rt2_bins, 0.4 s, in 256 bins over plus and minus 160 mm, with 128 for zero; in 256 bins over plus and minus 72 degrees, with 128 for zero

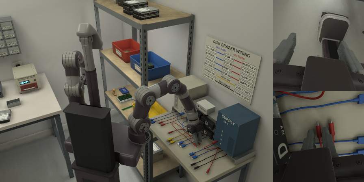R 287 -505 24, -19 -30 -94, -75 66 -6, 19. L 322 258 241, 0 0 -100, 0 -100 0, 94. Base. Camera -995 -553 1138, 81 29 -51, 31 -95 -4

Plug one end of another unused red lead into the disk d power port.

0 127 126 121 128 128 128 203 128 128 128 128 128 128 0 128 128 128
